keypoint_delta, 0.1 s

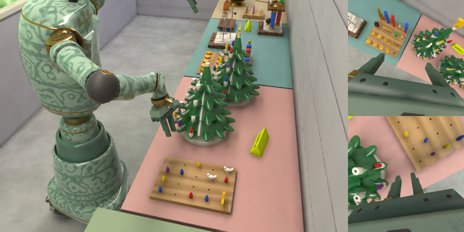R -17 786 981, 26 95 -15, -54 1 -84, 26. L 100 497 1592, 50 87 -1, 0 -1 -100, 110. Base. Camera 901, 0 59 81, 100 1 0

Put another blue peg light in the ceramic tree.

R512512449502499503506499501 L500500500 B500500500
